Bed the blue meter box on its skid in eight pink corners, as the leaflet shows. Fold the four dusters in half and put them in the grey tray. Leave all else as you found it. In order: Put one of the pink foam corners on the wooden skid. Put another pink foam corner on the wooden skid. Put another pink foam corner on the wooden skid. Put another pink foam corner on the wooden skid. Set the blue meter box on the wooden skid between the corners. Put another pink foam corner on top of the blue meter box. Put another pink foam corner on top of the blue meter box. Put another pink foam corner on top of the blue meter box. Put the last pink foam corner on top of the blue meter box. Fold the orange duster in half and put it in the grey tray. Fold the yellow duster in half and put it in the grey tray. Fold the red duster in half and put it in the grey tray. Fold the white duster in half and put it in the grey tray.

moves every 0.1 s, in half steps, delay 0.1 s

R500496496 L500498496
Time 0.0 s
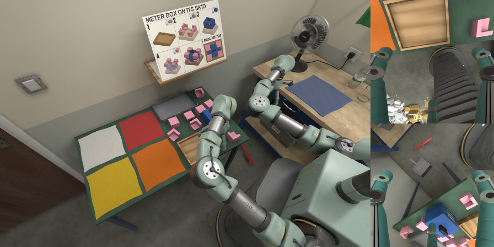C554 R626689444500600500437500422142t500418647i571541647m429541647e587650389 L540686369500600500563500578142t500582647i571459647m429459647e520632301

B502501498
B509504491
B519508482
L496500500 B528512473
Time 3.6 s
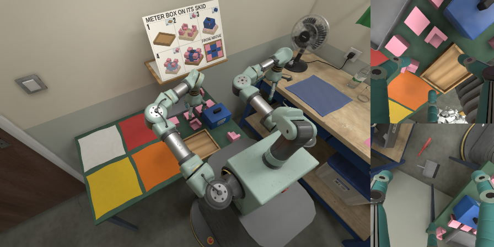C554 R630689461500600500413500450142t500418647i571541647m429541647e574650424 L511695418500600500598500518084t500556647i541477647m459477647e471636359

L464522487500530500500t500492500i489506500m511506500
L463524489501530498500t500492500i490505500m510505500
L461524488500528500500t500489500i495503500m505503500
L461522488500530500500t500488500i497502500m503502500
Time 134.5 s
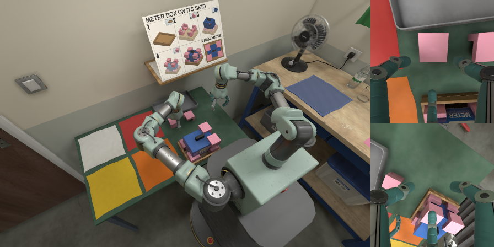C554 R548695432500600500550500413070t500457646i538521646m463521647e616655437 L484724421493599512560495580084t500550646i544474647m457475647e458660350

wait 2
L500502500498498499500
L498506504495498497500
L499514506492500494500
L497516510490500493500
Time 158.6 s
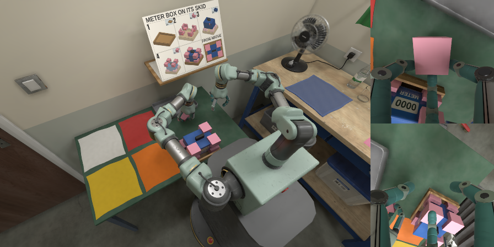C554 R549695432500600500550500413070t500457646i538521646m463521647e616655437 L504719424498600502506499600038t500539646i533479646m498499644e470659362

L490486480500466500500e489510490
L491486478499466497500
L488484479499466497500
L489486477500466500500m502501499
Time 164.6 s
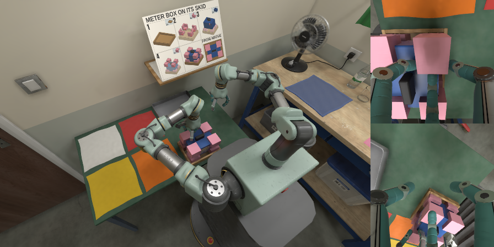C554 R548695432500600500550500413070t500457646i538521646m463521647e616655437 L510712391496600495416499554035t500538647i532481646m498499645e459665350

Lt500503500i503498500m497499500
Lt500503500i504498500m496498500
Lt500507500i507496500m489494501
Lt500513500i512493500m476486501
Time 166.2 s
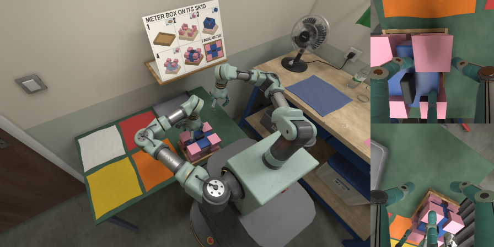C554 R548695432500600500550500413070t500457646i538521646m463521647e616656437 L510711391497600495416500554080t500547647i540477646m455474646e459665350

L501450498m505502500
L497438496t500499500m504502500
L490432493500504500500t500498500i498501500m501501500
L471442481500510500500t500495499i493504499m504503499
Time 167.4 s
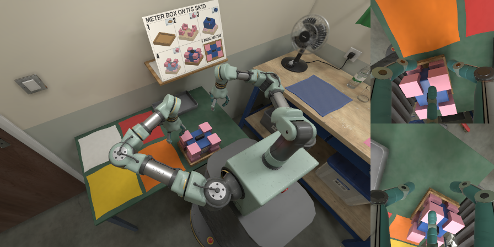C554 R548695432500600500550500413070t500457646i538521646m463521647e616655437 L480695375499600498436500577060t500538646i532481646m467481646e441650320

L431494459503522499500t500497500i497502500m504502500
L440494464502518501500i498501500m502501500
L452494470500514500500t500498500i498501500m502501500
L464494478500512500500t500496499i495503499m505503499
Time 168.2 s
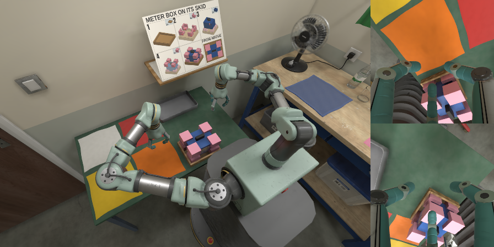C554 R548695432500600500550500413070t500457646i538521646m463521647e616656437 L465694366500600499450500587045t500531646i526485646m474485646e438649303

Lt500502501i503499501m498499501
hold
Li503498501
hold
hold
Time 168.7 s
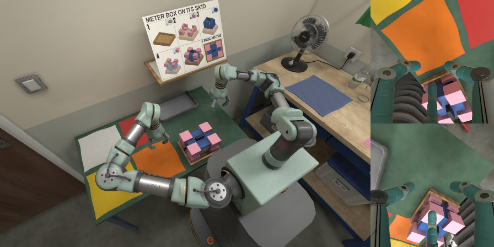C554 R548695432500600500550500413070t500457646i538521646m463521647e616656437 L465694366499600499450500587049t500533646i528484646m472484647e438649303

hold
L504498500
hold
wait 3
B500506500
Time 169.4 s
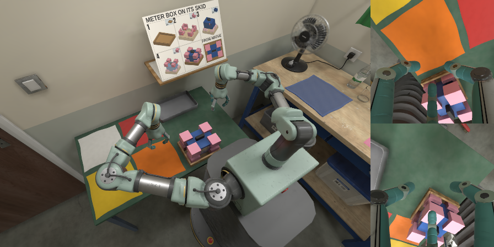C554 R548695432500600500550500413070t500457646i538521646m463521647e616656437 L465694366499600499450500587049t500533646i528484646m472484647e438649304

B500517500
B501531499
B501542499
B501551499
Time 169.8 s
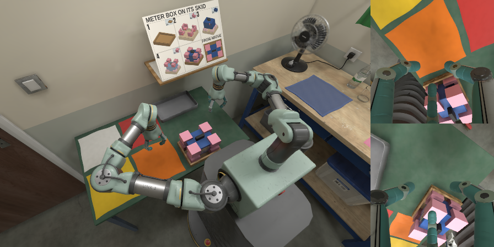C554 R540695427499600500549500413070t500457646i538521646m463521647e606655431 L456694362499600499450500587049t500533646i528484646m472484647e428650298

B501558499
B502562499
B501562499
L503496499 B501560499
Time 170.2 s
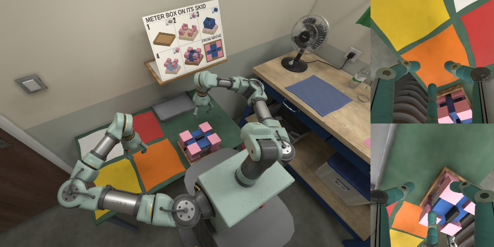C554 R517695414500600500549500413070t500457646i538521646m463521647e584656419 L433695349499600499450500587049t500533646i528484646m472484647e406649287

B501556499
B501549499
B501539500
R508498502 B501527500
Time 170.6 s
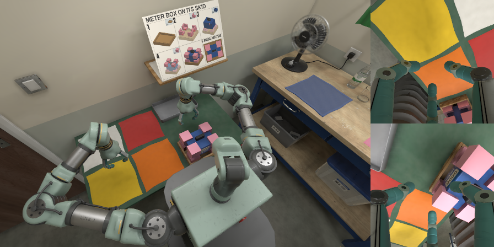C554 R498694404500600500549500413070t500457646i538521646m463521647e567656409 L414695339500600500451500587049t500533646i528483646m472484647e388649277

B501515500
hold
hold
hold
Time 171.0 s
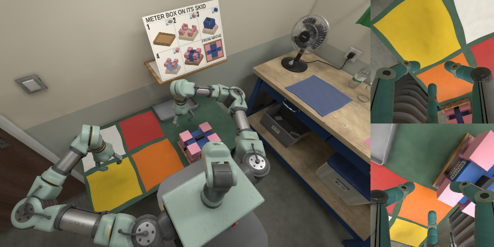C554 R496695403500600500549500413070t500457646i538521646m463521647e564656408 L412694338499600499451500587049t500533646i528483646m472484647e384649276

hold
hold
hold
hold
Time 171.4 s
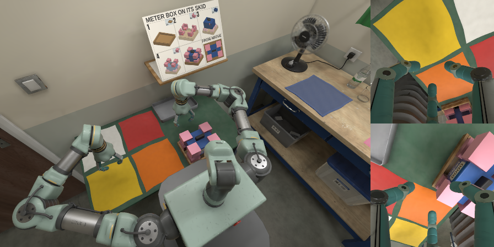C554 R496694403500600500549500413070t500457646i538521646m463521647e563655408 L412694338500600499451500587049t500533646i528483646m472484647e384649275

hold
hold
Re500496500
Re503472499
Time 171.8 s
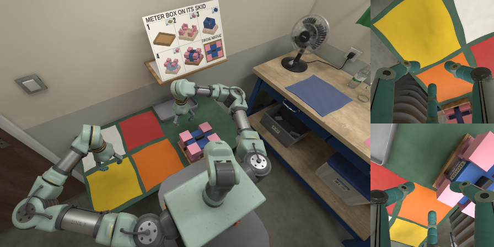C554 R496695403500600500549500413070t500457646i538521646m463521647e563655407 L412694338499600499451500587049t500533646i528483646m472484647e384649275

Re510456498
Re511446496
Re512444495
Re506440492
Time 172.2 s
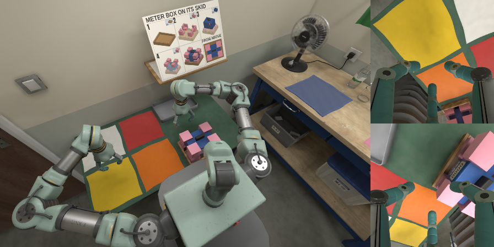C554 R496695403500600500549500413070t500457646i538521646m463521647e565646407 L412694338499600499451500587049t500533646i528483646m472484647e384649275

Re503440490
Re502438487
Re499448488
hold
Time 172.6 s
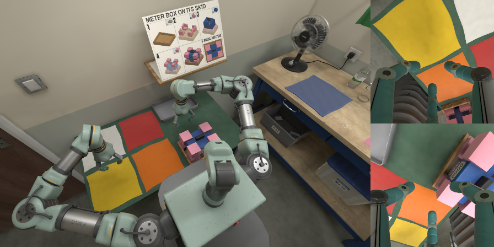C554 R496695403500600500549500413070t500457646i538521646m463521647e566634405 L412694338499600499451500587049t500533646i528483646m472484647e384649275

hold
hold
R497500492500496500500 L510498503500504500500
R491500482500492500500i499500500m501500500 L519500507500508500500t500501500i501500500m499499500
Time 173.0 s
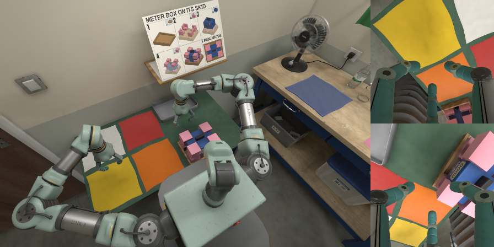C554 R496695403500600500549500413070t500457646i538521646m463521647e566633404 L412694338499600499451500587049t500533646i528483646m472484647e384649276

R482502469500486500500t500504499i494497499m506497499 L530502512500514500500
R475504459500482500500t500502500i498499500m501499500 L539504517500518500500t500502500i502499500m498499500
R469506449500476500500t500503500i496498500m504498500 L548506521500524500500
R464506442500472500500t500500501i500500501m500500501 L557508525500528500500t500502500i502499500m498499500
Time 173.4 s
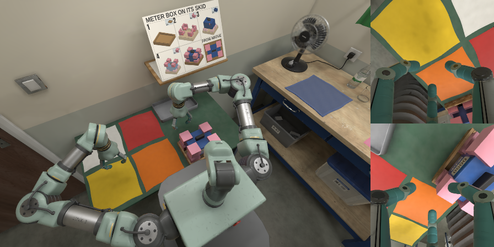C554 R491696396500600500558500419064t500459646i535520646m466520646e561634404 L418695341499600499460500592053t500535647i530483646m470483647e385650281

R461506439500468500500 L560508527500530500500
R459508438500468500500t500501500i499500500m501500500 L562508528501530498500t500502500i502499500m498499500
R459508438499468502500i499500500m500500499 L561508530501530498500t500501500
R459510438499470502500i499499500m501499500 L562508528501530498500t500501500
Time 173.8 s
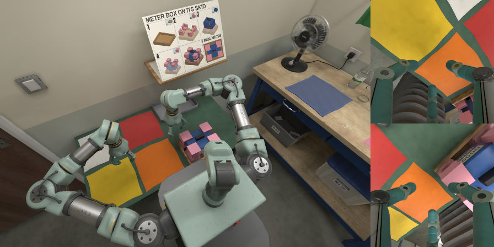C554 R484697385500600500573500432062t500460647i534520647m467520647e551635403 L429697347500600499478500598057t500537647i531482646m468482647e388650291

R463514440500472500500t500501500 L557514525500528500500t500501500
R467520444500474500500i499499500 L552522521500524500500i501499500m499499500
R474530454500478500500t500501500 L543534517500520500500
R481542462499484502500 L535542510503516499500
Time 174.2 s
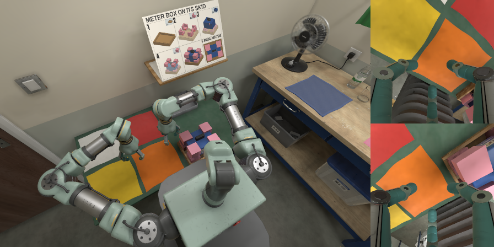C554 R477701375501600500584499445061t500461646i533519647m467519647e542638401 L438702351500600499494501600059t500537647i532481646m468481647e391652300

R489556472500490500500 L526554506503512499500
R495564478500492500500 L520564501
R501574485 L513574495
R505578489 L508578493
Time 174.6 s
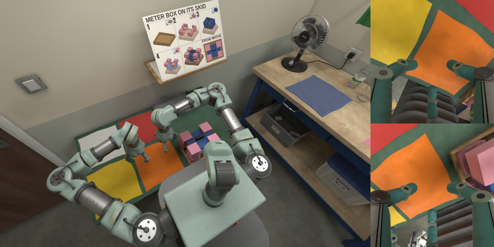C554 R475713371501600500587499450060t500462646i533519647m467519647e538647402 L441713352500600500500500600059t500538647i533481646m467481647e392659302

R508578493 L506574492
R508570493 L506568492
R507560495 L505558494
R505548494 L505548494
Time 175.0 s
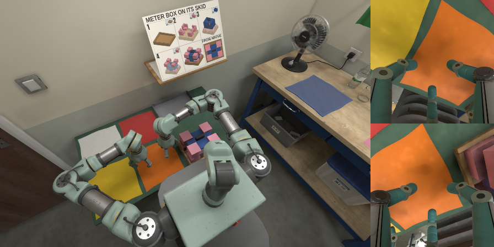C554 R476726370501600500587499450060t500462646i533519647m467519647e537657402 L442726351500600500500500600059t500538647i533481646m467481647e392668301

R504536495 L504534495
R504524497 L504524497
R503512499 L504512497
R503504499
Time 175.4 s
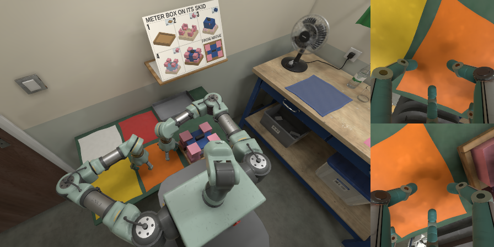C554 R476732370501600500587499450060t500462646i533519647m467519647e537662402 L442732350500600500500500600059t500538647i533481646m467481647e393671301

L503498499
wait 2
R503504499 L503504499
R503512499 L504512500499502502500
R504520500 L504520500
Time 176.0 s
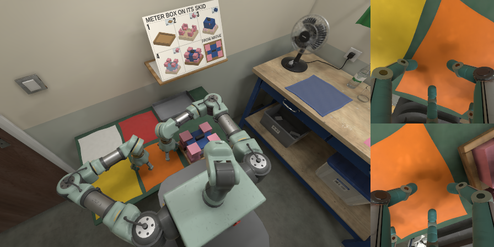C554 R476733370501600500587499450060t500462646i533519647m467519647e537663402 L443733350500600500500500600059t500538647i533481646m467481647e393672301

R504524500501500503500 L504524502
R506526501 L504526500
R504524500 L504524500
R504518500 L504516500
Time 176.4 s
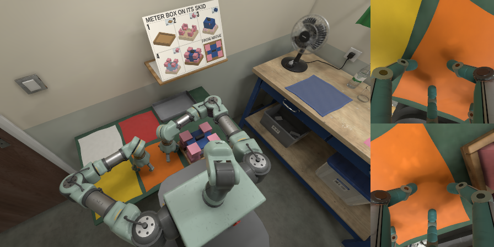C554 R477738370500600500587500450060t500462646i533519647m467519647e538667402 L443738350500600500501500600059t500538647i533481646m467481647e394675301

R503510499 L502510501
R503504499 L503504499
hold
hold
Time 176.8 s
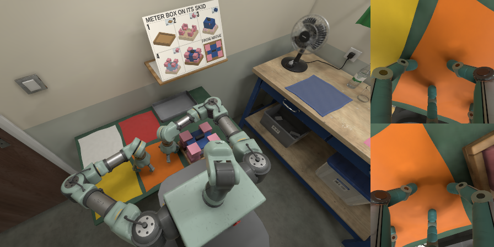C554 R477740370500600500587500450060t500462646i533519647m467519647e538668402 L443740351500600500500500600059t500538647i533481646m467481647e394676301

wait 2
R503500499 L503500499
R503502499 L503502499
R503504499 L503504499
R501504498 L503504499
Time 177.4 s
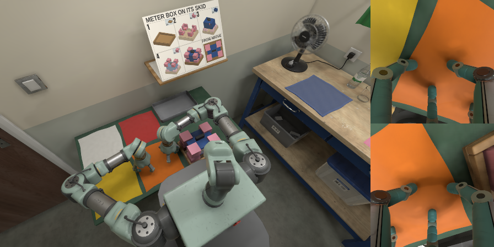C554 R477740370500600500587500450060t500462646i533519647m467519647e539669402 L443740351500600500500500600059t500538647i533481646m467481647e394676301

R501504498 L501504498
R501504498 L501504498
hold
hold
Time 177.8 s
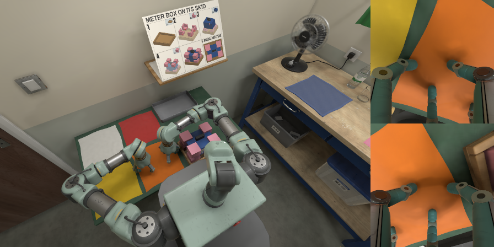C554 R477741370500600500587500450060t500462646i533519646m467519647e538669402 L443741350500600500500500600060t500538647i533481646m467481646e394677301

hold
Rt500502499i497499499m503498499 Lt500496499i496503499m505503499
Rt500510498i488493497m513493497 Lt500488497i486508496m515509496
Rt500503500i496498499m505497499 L502502501t500481494i477514491m524514491
Rt500510498i485492496m515491496 L502502501t500483494i478513491m523514490
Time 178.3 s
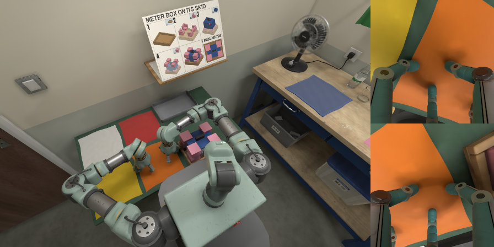C554 R477741370500600500587500450048t500468645i528516645m473516645e538669402 L443741350500600500500500600034t500527644i521488643m479488643e394677301

Rt500499501i500500501m500500501 Lt500489497i487507496m513507495
Rt500504499i495497499m505497499 L503500499t500513505i515491507m484491507
R503498499t500506499i494496499m506496498 L503496499
R503498499t500507499i493496498m507496498 Li517490506
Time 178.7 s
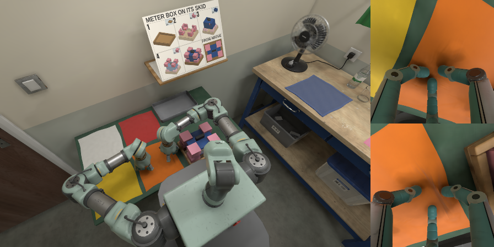C554 R477741370500600500587501450036t500472645i522513644m479512644e538670402 L443741351500600500500500600032t500525644i521488644m480488644e394677301

Rt500506499i493496498m506496498 Lt500511503i510494503m490494503
Rt500505499i495497499m505497499 L501502498t500508502i507496502m492495502
Rt500504500i496498500 L501502498i506496502
Rt500494503i508505504m491505504 Lt500507501i506496502m493496502
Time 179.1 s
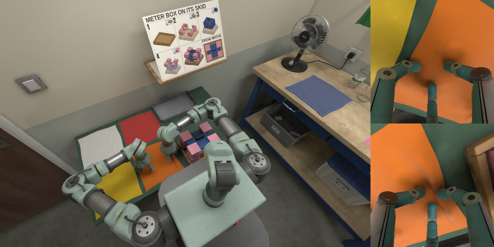C554 R477741370500600500587500450020t500479644i515509643m486508642e539670402 L443741351500600500501500600047t500532646i527484646m473484646e394677301

Rt500487503i514508504m485509504 Li507496502
hold
Rt500489501i511506502m491505501 Lm494497501
Rt500493501i509505502m494504501 Lt500501500
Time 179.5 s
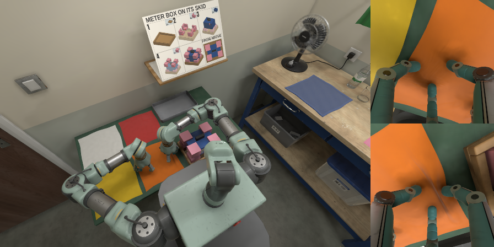C554 R477741370499600500587501450046t500467646i525514646m473515646e538669402 L443741351500600500501500600052t500537647i528484646m472483646e394677302

Ri508505501m495503501 Lt500499500i507496502m493497502
Ri508505501 Li508496502
Ri507504501m496502501
Rt500499500 Lt500498501
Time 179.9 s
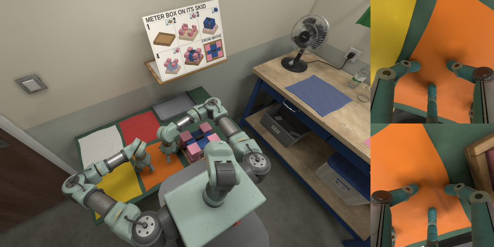C554 R477741370499600500587501450054t500464647i530518646m471517646e538669402 L443741351500600500501500600053t500536647i528483646m471483646e394677302

Ri505503502 Lt500498500i508496501
Rt500501500 Lt500498500
R501502498t500502500i504502502 Lt500498499
Rt500503500m498501501 Lt500498500i506498502
hold
